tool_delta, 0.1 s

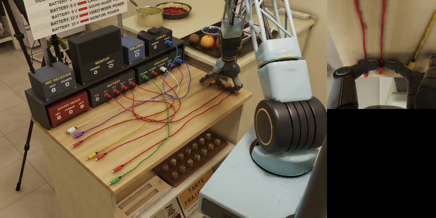R 296 827 1305, 8 99 15, -73 -4 69, 14, tips 0 -19 158, 30 124 157, 0 18 160, -30 122 160. Camera 832, 0 59 81, 100 0 0

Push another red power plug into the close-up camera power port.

R500500503499500500491t500505500i500500500m500495500r500503497
